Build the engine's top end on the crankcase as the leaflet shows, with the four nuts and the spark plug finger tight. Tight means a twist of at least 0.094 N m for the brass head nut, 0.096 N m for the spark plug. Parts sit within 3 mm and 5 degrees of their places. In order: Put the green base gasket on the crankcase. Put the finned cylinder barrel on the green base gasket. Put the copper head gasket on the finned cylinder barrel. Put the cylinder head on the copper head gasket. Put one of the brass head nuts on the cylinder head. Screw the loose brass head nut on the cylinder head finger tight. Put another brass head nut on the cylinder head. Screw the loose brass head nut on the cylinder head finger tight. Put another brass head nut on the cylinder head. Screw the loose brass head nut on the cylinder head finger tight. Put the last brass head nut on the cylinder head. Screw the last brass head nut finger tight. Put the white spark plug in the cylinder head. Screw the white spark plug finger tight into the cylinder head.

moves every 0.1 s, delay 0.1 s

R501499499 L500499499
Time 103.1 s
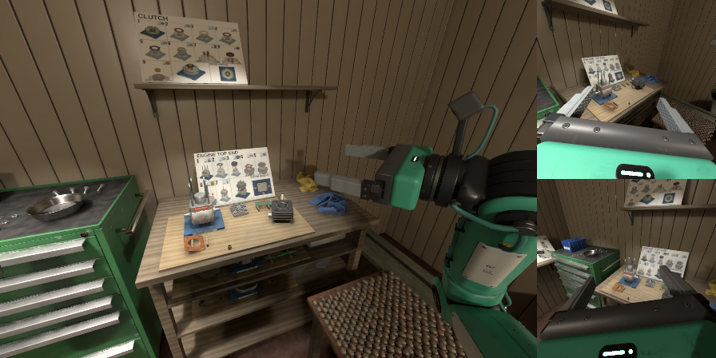C524 R529529334425507566564482574110e610605321 L402552305547507588587509452110e376639249 E490524

R501497499 L500497499
R500491499e500493500 L501491499e500492500
R500484499e499486499 L501484499e502485500
R501477498e499479500 L501477498e500478500
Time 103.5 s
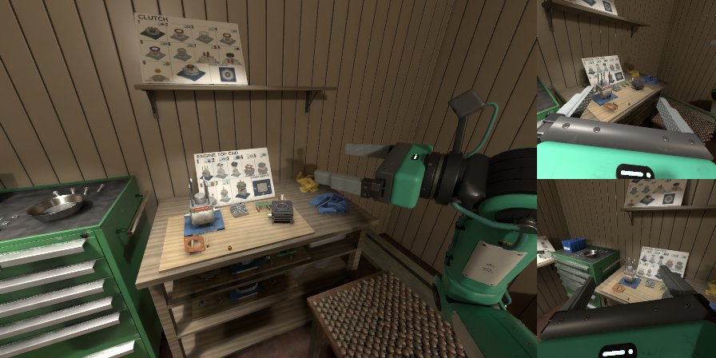C524 R529528334425507566564482574110e610606321 L402551305547507588587509452110e375639249 E490524

R501472498e499474503 L500472498e495474502
R500474499e500475502 L500474499e496475502
R500478499e500480500 L500478499e500479501
R501480499e500483499 L501480499e502481500
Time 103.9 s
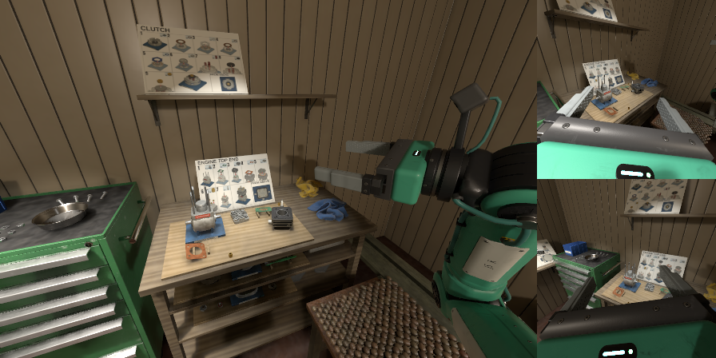C524 R529527334425507566564482574110e610604322 L402550305547507588587509452110e374638250 E490524

R501478499e500481499 L501478499e501480500
R501478498e500481499 L501478499e501480500
R501478498e500481499 L500478499e501480500
R500479499e499481499 L500479498e502480500
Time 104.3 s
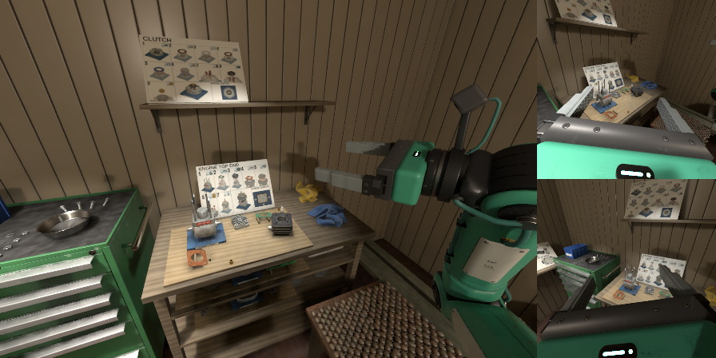C524 R529527334425507566564482574110e610604322 L402550305547507588587509452110e374638250 E490524

R500482499e500485497 L501482498e505483499
R501489499e500492496 L501488499e506490498
hold
hold
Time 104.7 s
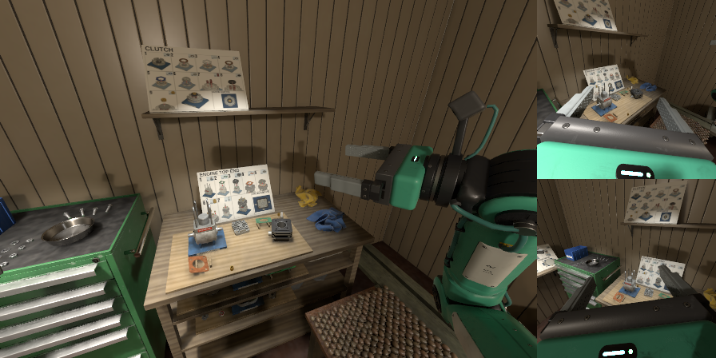C524 R530529334425507566565482574110e610606321 L402552305547507588587509452110e376639250 E490524

hold
R500498498
hold
B502500500
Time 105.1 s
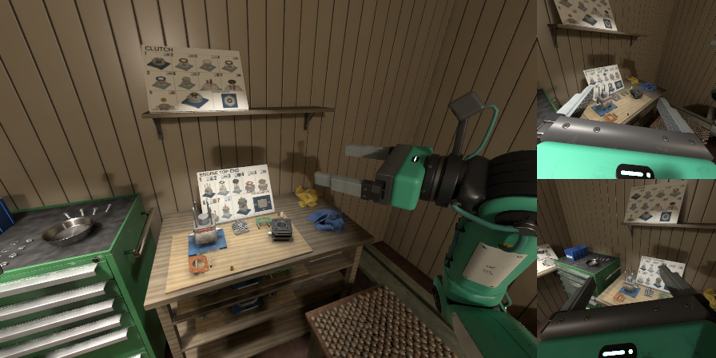C524 R529529334425507566564482574110e610605321 L402552305547507588587509452110e376639249 E490524

B507499501
B516498503
R500500502 B526497505
B535495507
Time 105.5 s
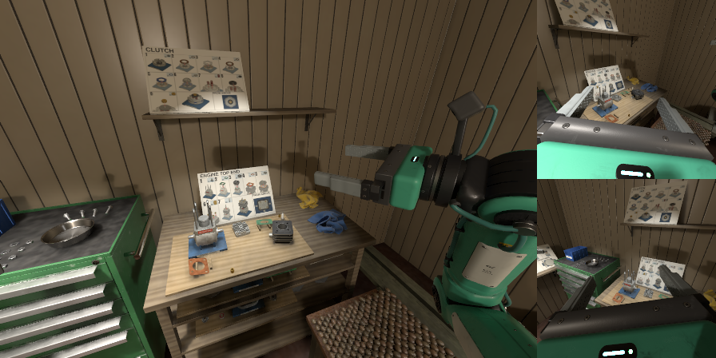C524 R529529334425507566565482574110e610606321 L401551306547507588587509452110e376639250 E490524

B543494508
B550494510
B555494511
B559493511
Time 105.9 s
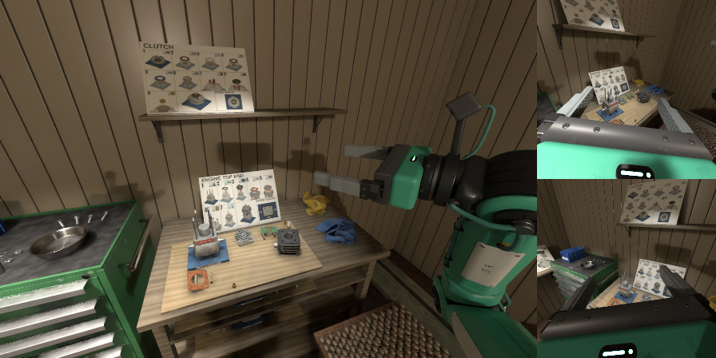C524 R529529334425507566564482574110e610606318 L401551305547507588587509452110e376639247 E490524

B562492511
B564492512
B564492513
B562493512
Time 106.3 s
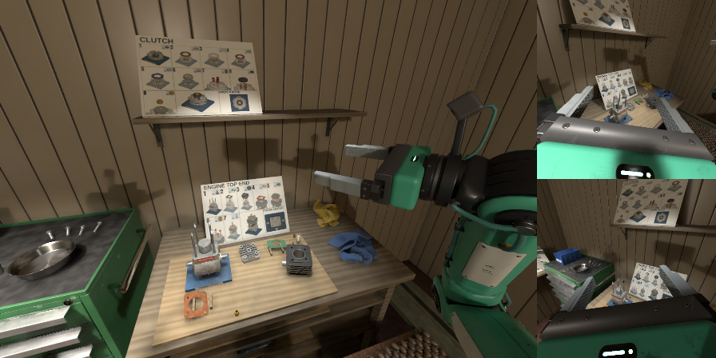C524 R529529334425507566564482574110e610605317 L402551305547507588587509452110e376639247 E490524

B559493511
L500499497 B555493510
B549494509
B542495508
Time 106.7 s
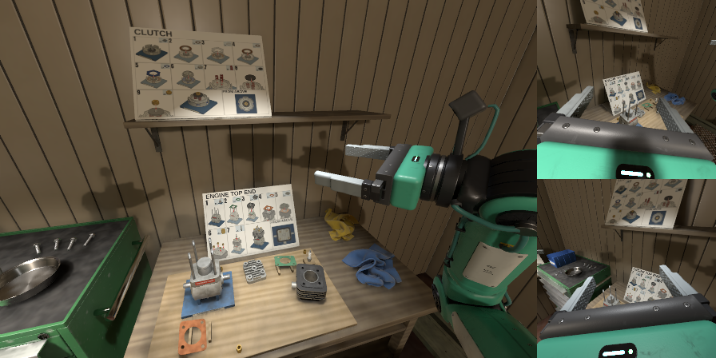C524 R529529334425507566564482574110e611605318 L402552305547507588587509452110e376639247 E490524

B534496507
B525496505
B516498503
hold
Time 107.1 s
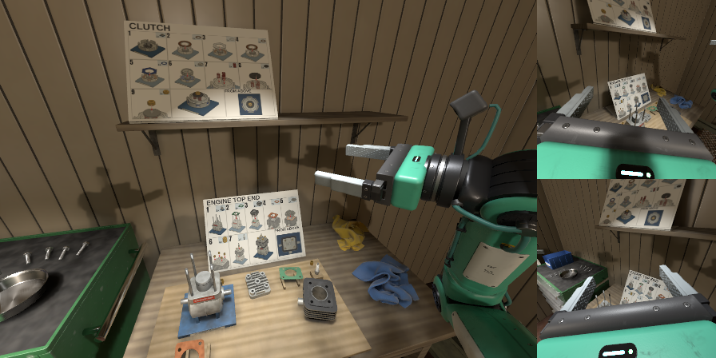C524 R529529333425507566564482574110e610605319 L402552304547507588587509452110e376639248 E490524

hold
hold
hold
hold
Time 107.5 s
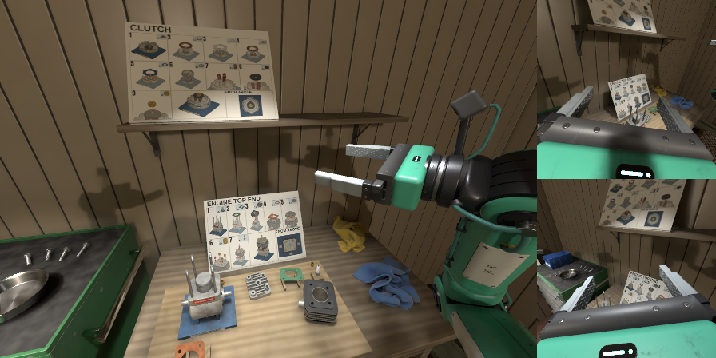C524 R529529334425507566564482574110e610605322 L402551305547507588587509452110e375639250 E490524

E501502
E509519
E521548
E535578
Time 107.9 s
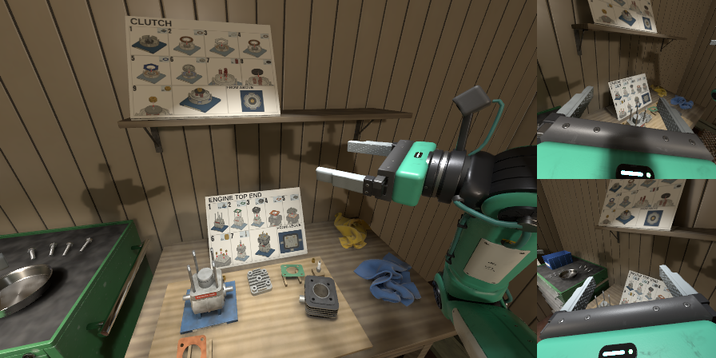C526 R531528334427507567566482573110e612604319 L403551307549507587586509451110e376638252 E491526

E542593
E539586
E527559
hold
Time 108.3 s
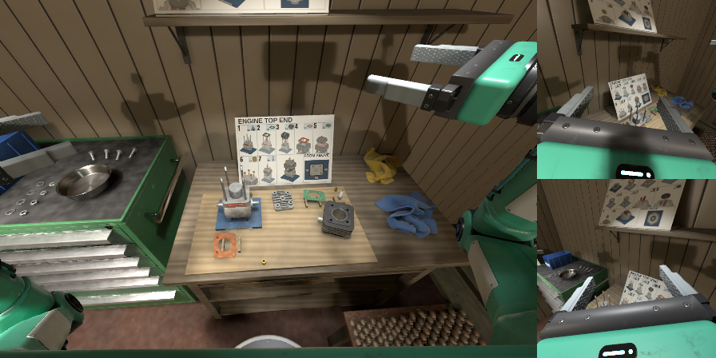C546 R548520330438507578577482562110e625597303 L417543324562507578577509437110e381630274 E501546

hold
hold
hold
hold
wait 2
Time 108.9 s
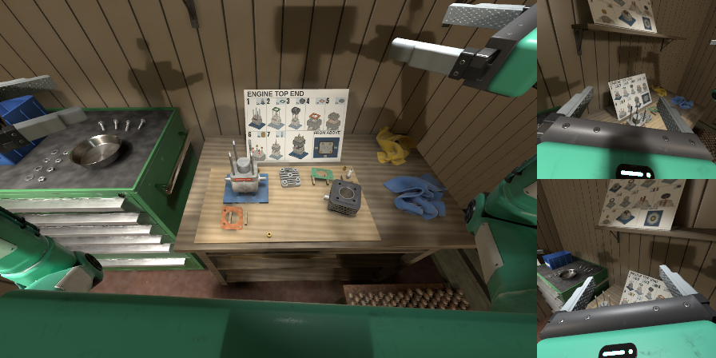C550 R551519329441507580579482559110e627595300 L420542328565507576575509435110e383629279 E502550

R499500499
R497502501498499500500
R493504505495499500500e501497502
R489507510492498500500e501495503
R486512514490498500500e501493502
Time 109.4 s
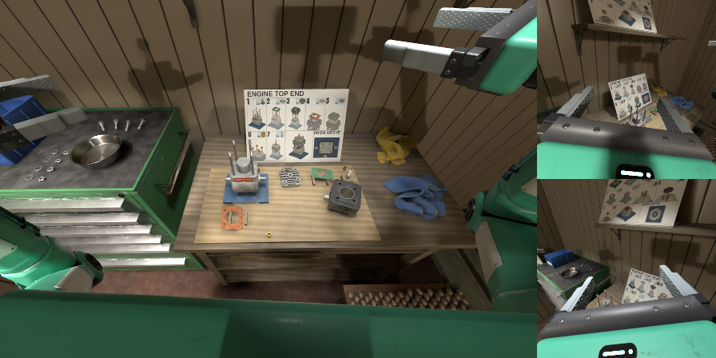C550 R549521331440511579578485561110e627595301 L420542328565507576575509435110e383629279 E502550

R482516517488498499500e501493504
R480521520485499499500e501491505
R478526522482499499500e501488505
R477532524480500498500e502487505
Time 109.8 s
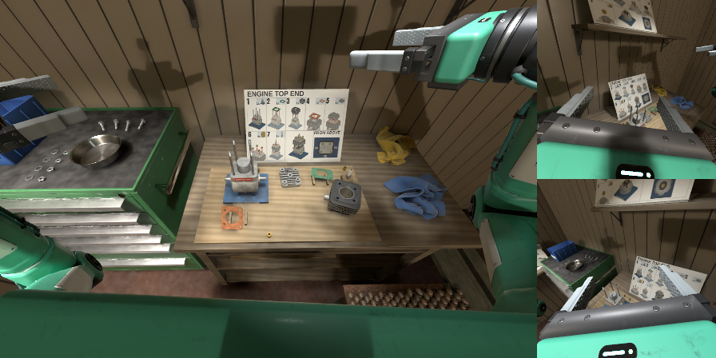C550 R541529340438526574576497565110e627591302 L420542328565507576575509435110e383629279 E502550

R478538525479502497500e502485505
R480545526478504497500e503485504
R483550526477506496500e501484505
R487555526477508495500e503483504
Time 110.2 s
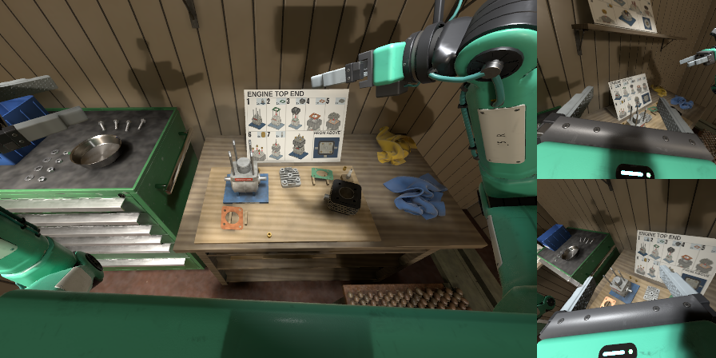C550 R531546351442551564579513560110e628584304 L420542328565507576575509435110e383629279 E502550

R493559525477510494500e502482504
R500563524478512493500e502483503
R506564522479514492500e502483503
R513563519480515492500e502484502
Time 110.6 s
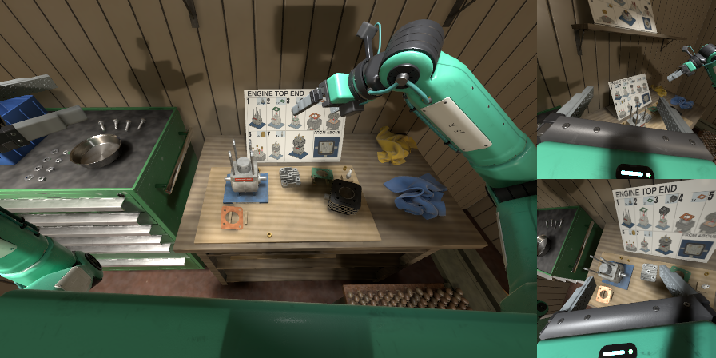C550 R528572362457575551588522541110e629577306 L420542328565507576575509435110e383629279 E502550

R520561516482516492500e503484501
R525558514484517491500e503484501
R529554512487516491500e503486500
R531548509489515492500e502487500
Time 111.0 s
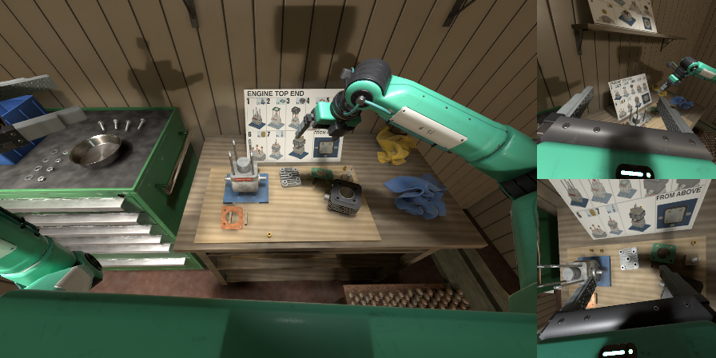C550 R537598369479590537598517514110e630570307 L420542328565507576575509435110e383629279 E502550

R532542506490515492500e502489500
R531534504492514492500e500492501
R527528503494511493500e501493500
R523522502496509495500e502494499
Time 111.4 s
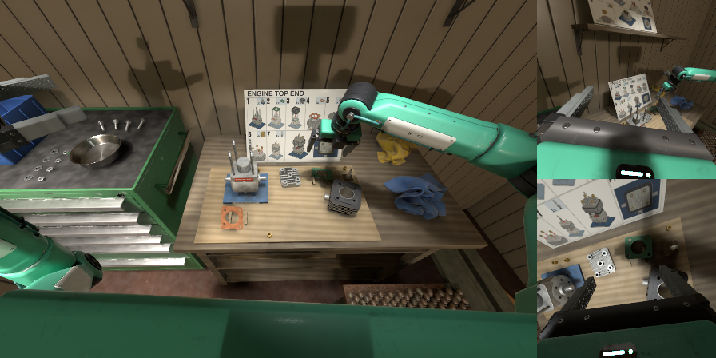C550 R550615372496596527599506492110e631566306 L420542328565507576575509435110e383629279 E502550

R517515501497507496500e501494500
R510508500
R504503499499501499500
hold
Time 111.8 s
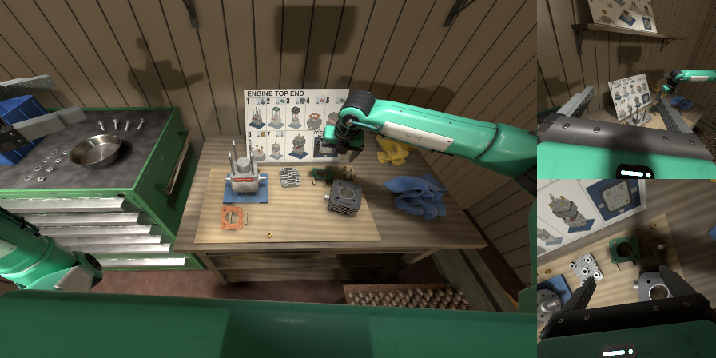C550 R556621373503597524599501484110e632564306 L420542328565507576575509435110e383629279 E502550

hold
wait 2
R500498498
hold
hold
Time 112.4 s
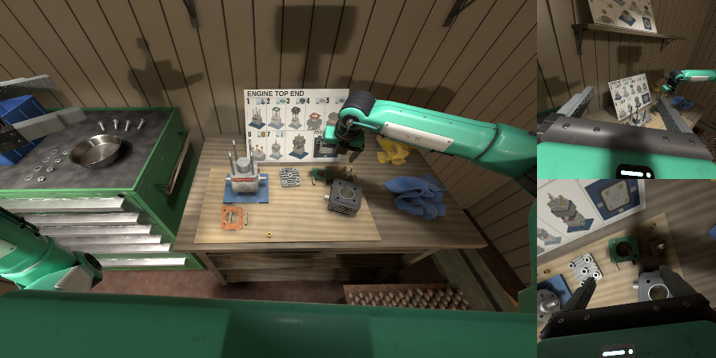C550 R556621373503597523599501484110e632564306 L420542328565507576575509435110e383629279 E502550

hold
R500504500
R500510502
R499521505501500499500
R499529508
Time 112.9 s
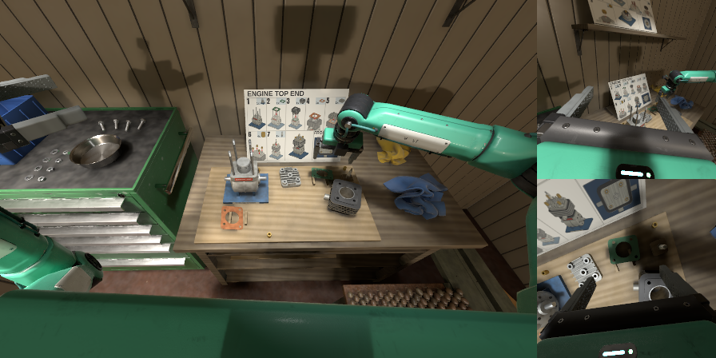C550 R556624374503597523599501484110e631565306 L420542328565507576575509435110e383629279 E502550

R499533509
R499532508
R499524506
R500515503
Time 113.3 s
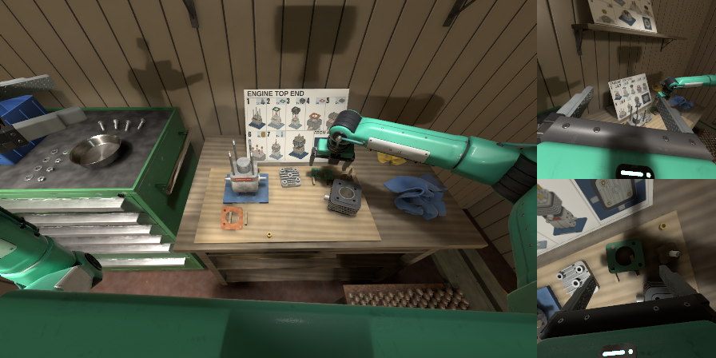C550 R555638378504597524599500484110e628571308 L420542328565507576575509435110e383629279 E502550

R500506500501500499500
hold
R500499500
hold
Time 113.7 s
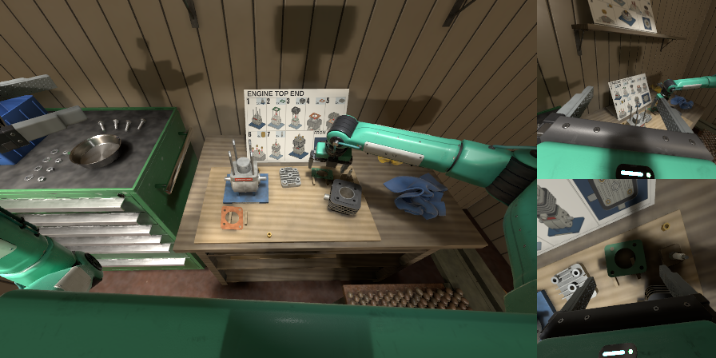C550 R555640378504597525599500484110e627573309 L420542328565507576575509435110e383629279 E502550

R500500499
R500502499
R500505500
R501511502
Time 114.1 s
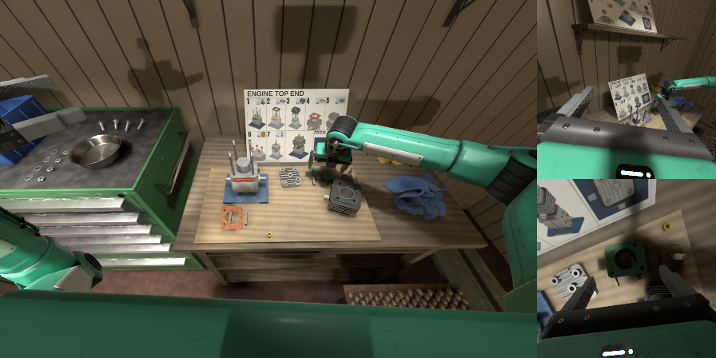C550 R555641379504597525599500483110e627573309 L420542328565507576575509435110e383629279 E502550

R501516504
R501520505e493507504
R501520505
R501516504
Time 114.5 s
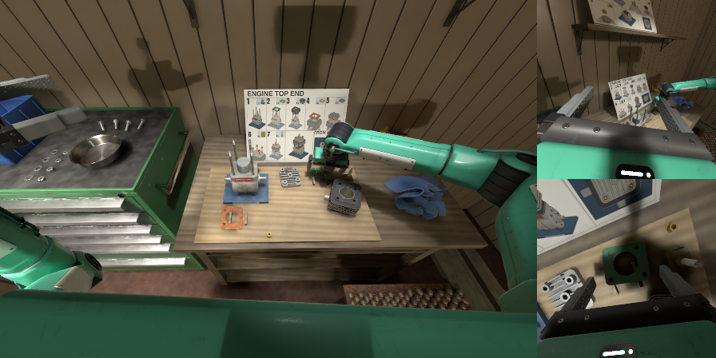C550 R555649381504597524599500484110e625576309 L420542328565507576575509435110e383629279 E502550

R501513502
R501508501
R501504500
hold
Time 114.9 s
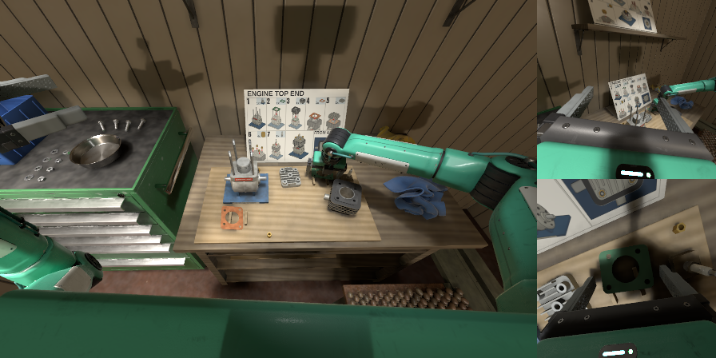C550 R555654382504597525599500484110e624578310 L420542328565507576575509435110e383629279 E502550

hold
R500499499
hold
R500499499500500500460
R500499499500500500460
R501499499500500500460
